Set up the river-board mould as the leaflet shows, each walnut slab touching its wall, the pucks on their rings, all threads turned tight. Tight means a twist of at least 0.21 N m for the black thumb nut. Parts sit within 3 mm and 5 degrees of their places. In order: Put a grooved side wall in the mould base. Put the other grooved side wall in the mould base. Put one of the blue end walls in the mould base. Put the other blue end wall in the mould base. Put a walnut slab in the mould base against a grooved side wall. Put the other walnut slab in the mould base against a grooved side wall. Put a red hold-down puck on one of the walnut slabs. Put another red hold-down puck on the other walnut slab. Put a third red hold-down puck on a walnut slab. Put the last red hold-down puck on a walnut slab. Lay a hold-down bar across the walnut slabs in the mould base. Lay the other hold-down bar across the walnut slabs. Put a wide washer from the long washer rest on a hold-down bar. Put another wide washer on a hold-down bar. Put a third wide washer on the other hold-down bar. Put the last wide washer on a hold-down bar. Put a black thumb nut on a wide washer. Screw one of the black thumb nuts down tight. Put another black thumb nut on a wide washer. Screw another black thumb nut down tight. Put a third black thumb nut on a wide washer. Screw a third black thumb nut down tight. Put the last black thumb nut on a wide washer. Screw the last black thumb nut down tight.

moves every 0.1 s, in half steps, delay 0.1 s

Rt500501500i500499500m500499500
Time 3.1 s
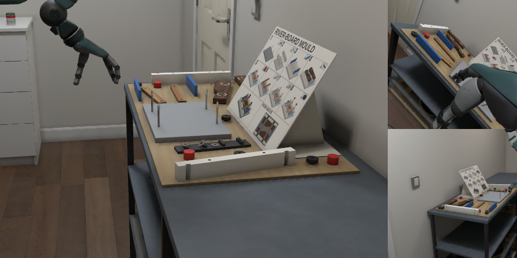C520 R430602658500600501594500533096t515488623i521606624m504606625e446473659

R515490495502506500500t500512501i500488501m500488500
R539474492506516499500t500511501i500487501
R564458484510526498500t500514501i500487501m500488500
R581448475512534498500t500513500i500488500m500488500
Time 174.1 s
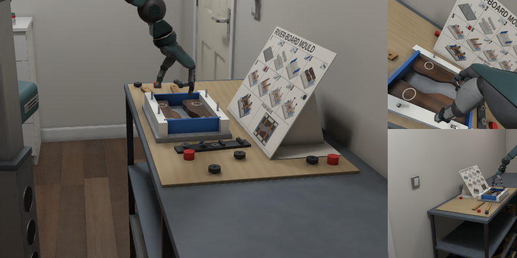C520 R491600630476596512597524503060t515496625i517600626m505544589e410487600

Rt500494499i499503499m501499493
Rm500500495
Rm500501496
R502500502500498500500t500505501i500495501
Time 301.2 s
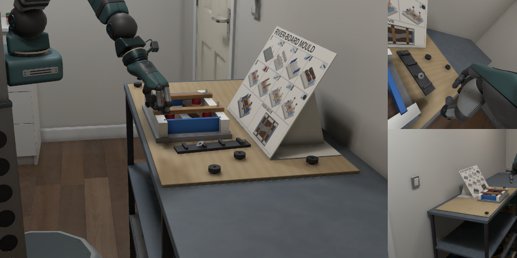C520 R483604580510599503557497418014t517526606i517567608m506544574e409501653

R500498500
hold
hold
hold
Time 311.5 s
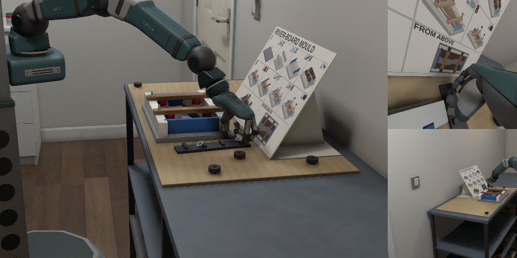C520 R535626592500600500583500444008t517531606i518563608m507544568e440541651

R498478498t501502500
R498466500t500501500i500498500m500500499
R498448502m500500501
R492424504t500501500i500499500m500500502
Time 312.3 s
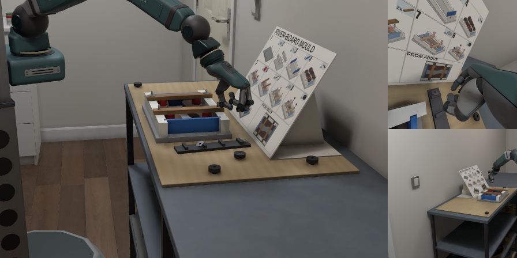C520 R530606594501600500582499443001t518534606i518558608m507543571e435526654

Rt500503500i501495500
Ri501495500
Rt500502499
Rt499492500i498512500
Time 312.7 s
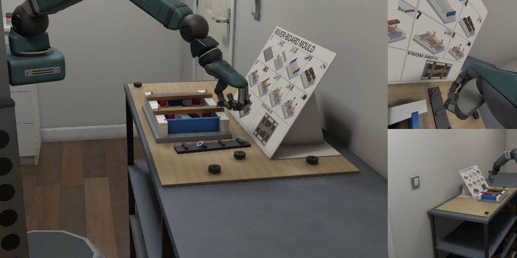C520 R530606594500600500582500443000t518538607i519553608m507544574e435525654

R500504502498496502500t498481500i497521500
R500504502496492504500t497479507i496528510
R500506502496490504500t499479515i497528517
R500508502494490506500t501481516
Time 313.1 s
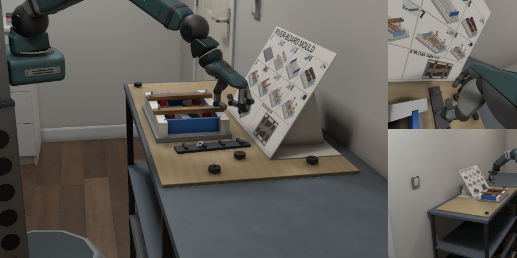C520 R530606594499600498584500446025t516520610i516576615m507544574e435525654

R500510504494488506500t500487510
R500510506494486508500t500494504
R500510504492484508500t500499501
R500510504492484508500t499499501
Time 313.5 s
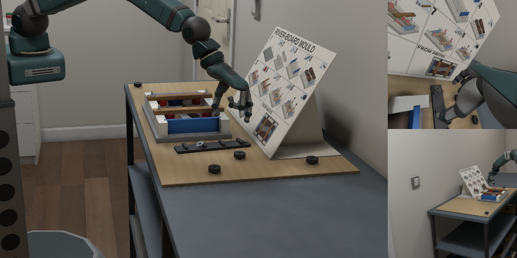C520 R530608595494600494589502454047t516505624i515591625m507544574e436526654

R500510504492486508500t499498500
R500510504494486508500
R500510504494486508500
R498512504492484506500
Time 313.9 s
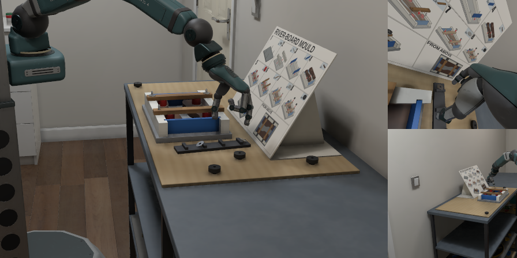C520 R530610595490599488593505464049t515503624i515591625m507544574e437528655

R498512504492484506500
R500510504494486506500
R500508504494486508500
R500508504494486506500
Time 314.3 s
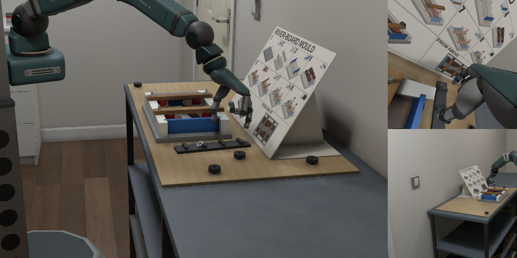C520 R529613596487597482596508474049t515503624i515590625m507544574e437529655

R498508502496488506500
R498510502496492504500
R500512502498494502500
R500512502498496502500
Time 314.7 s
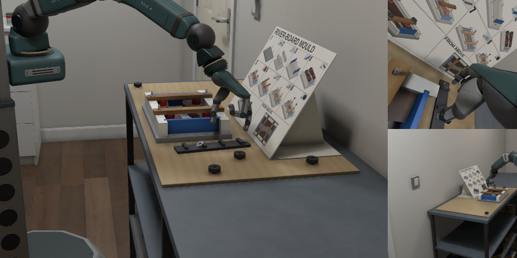C520 R529615596485596477598511481049t515503624i515590625m507544574e438530655

R500512502
R500510500
R500510500
R500508500
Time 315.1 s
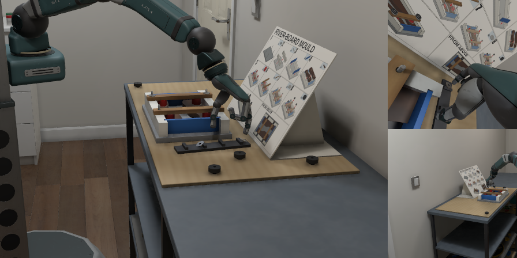C520 R529617596484596477598512482049t515503624i515590625m507544574e439531655

hold
hold
hold
R500508500
R498514500
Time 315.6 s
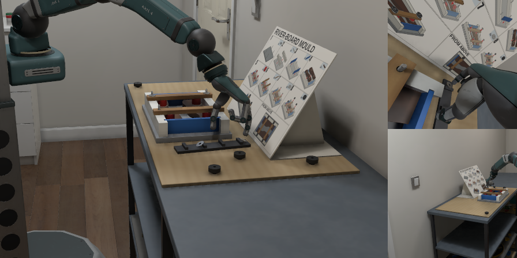C520 R529618596484596477598512482049t515503624i515590625m507544574e439532655

R498514500
R498510500
R498508500
R498506500
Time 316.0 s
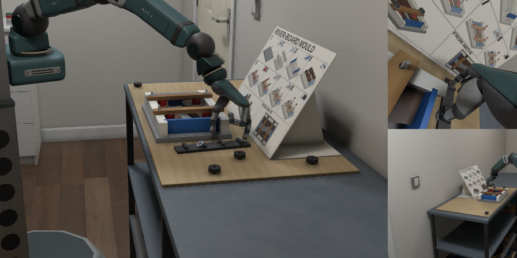C520 R529620596484596477598512482049t515503624i515590625m507544574e439533654

R496504498
R494500498
R494500498
R494498498
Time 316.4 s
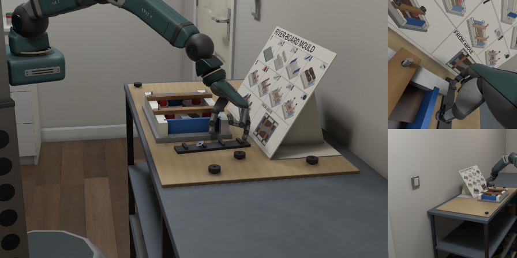C520 R528621596484596476598512482050t515503624i515591625m507544574e439533654

R494498498i500498500
R494498498
R494498498
R494498496500502500500i501498500
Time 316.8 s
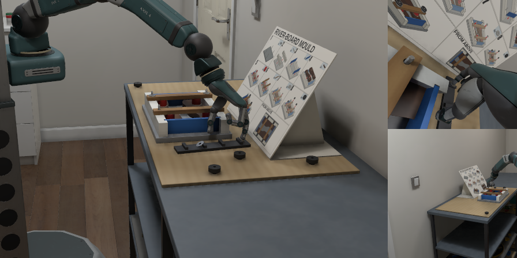C520 R527620596484596476598512482049t515503624i515591625m507544574e438532654

R494500496
R492500496
R492500496
R492502496
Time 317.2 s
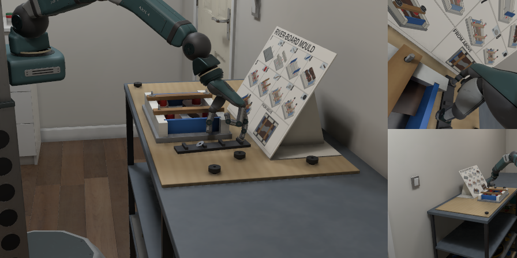C520 R526620595484596476598511481050t515503624i516592625m507544574e438531654

Ri499496501
hold
hold
R496504496i499495500
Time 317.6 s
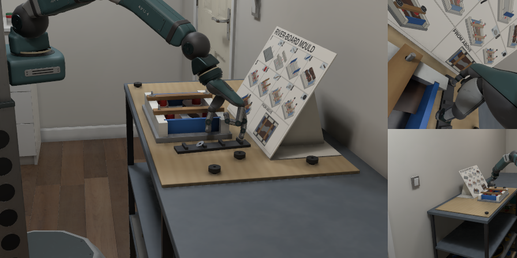C520 R526620595484596476598511481050t515503624i515592625m507544574e437530654

Ri500495500
Ri500494500
R496502496
hold
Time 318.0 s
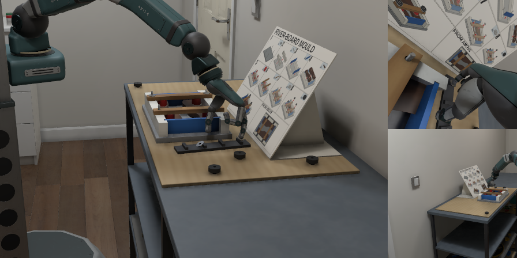C520 R526620595484596476598511481050t515503624i515591625m507544574e437530654

Ri500494501
R496502498
hold
hold
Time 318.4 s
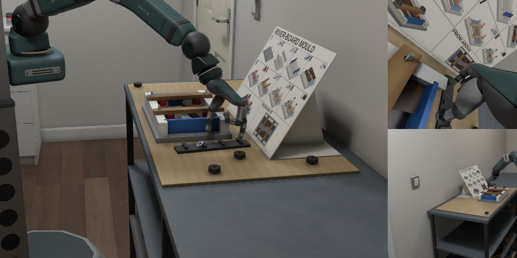C520 R526619595484596476598511481049t515503624i515590626m507544574e437530654

hold
hold
Ri501499500
Ri501500500
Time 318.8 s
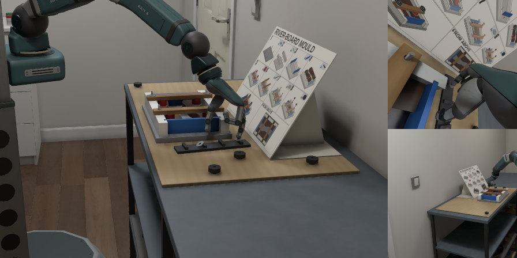C520 R525619595484596476597511481047t515503624i515587626m507544574e437530654

Ri502501500
Ri502502500
R498506500
R500508500i501503500
hold
R502508502i501503500
R504508502i501504500
Ri501504500
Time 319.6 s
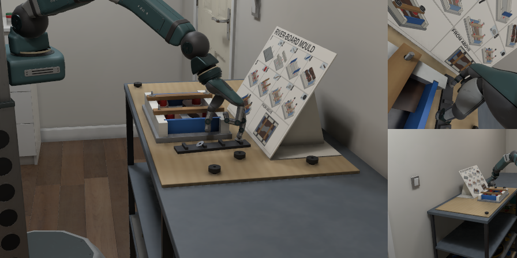C520 R525619595485596476598511481048t515503624i515588626m507544574e437530654

R502508500
hold
Ri500499500
Ri500498500
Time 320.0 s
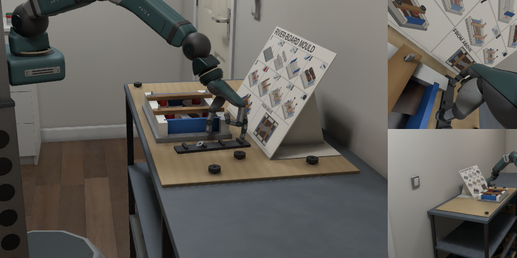C520 R526620595484596476598511481050t515503624i516593625m507544574e438531654

hold
Ri500497500
hold
Ri500496500
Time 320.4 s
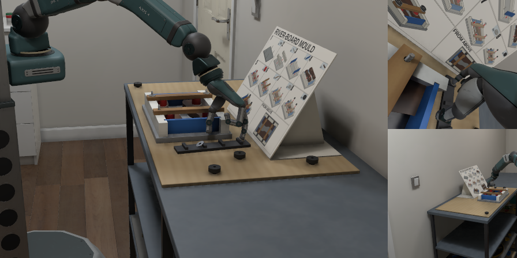C520 R526620595484596476598511481050t515503624i515593625m507544574e438531654

R498500498
R496500498i500496500
Ri500495501
R496500498
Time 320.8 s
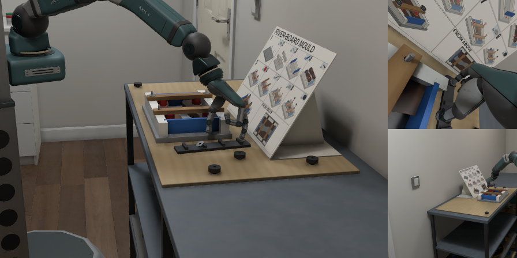C520 R526620595484596476598511481050t515503624i515592625m507544574e438531654

R496500498
Ri500494501
R494502498
R496502498
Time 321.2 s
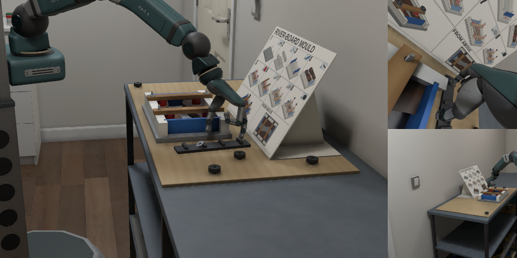C520 R526620595484596476598511481050t515503624i515591625m507544574e438530654

Ri500494500
hold
hold
hold
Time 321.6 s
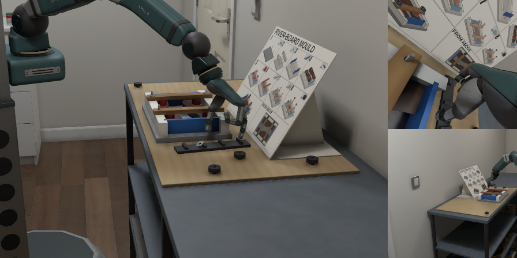C520 R526620595484596476598511481049t515503624i515590625m507544574e438530654

R496502498
R496500498
hold
R498498498
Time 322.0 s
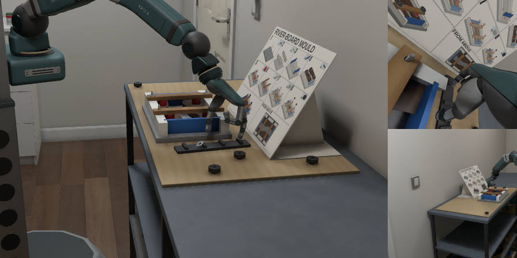C520 R526619595484596476598511481048t515503624i515589625m507544574e437530654

R498492498
R500486498t500502499i500499496
R502480498500502498500t501508493i501492482
R506476498502506496500t501512484
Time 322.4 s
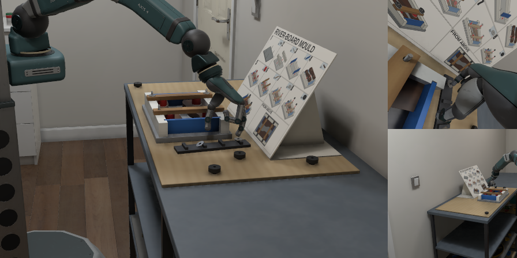C520 R525618595484596477597512481045t515504624i515584623m507544574e437529654

R510476496506512494500t500510484i501493488
R512476494508518492500t500509488i501492496
R514478494510520490500t501510495i501494499
R516480494510522490500i500495500
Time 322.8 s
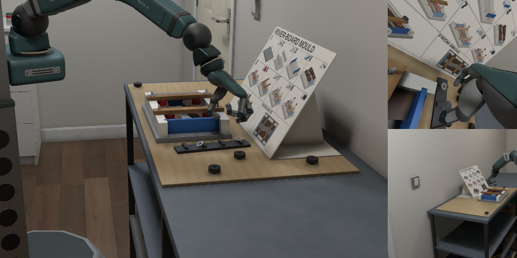C520 R528613594487597482596508472025t516518607i517573608m507544574e437528654

R518486492510522488500t500503499i500497500
R516494492510522488500
R516504494512522488500t500499500
R516512494512522490500t500498500
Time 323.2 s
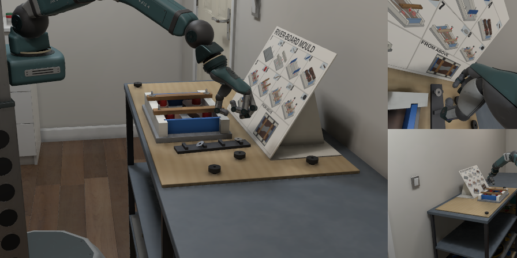C520 R531610593493599491590503458018t516523606i517569608m507544574e437530654

R516514494510520490500t500502500i500497499m500500499
R512514494508516490500t500503500i500499500m500499500
R508512496506512494500i500497499m500500499
R506512498504508496500i500501500m500500501
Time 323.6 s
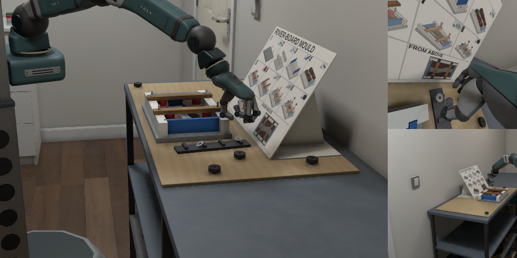C520 R534613592499600499584500446015t517525606i517567607m507544574e438534653

R504512500
R500512500
R500506500
hold
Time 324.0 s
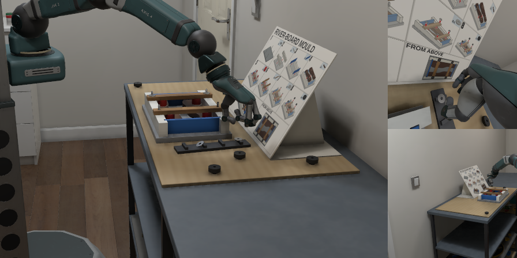C520 R535616592500600500583500444015t517526606i517568607m507544575e439536652

hold
hold
R500518500t500497500i499503500
R500536500
R500540500
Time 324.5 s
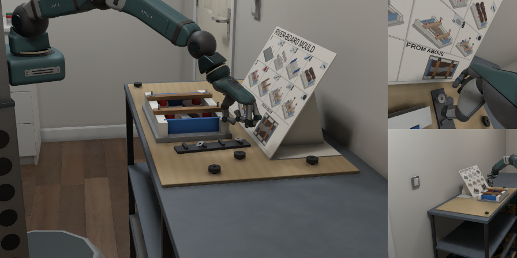C520 R535617592500600500583500444015t517526606i517569607m507544575e439537652

R500530500
R500520500
R500518500
R500516500
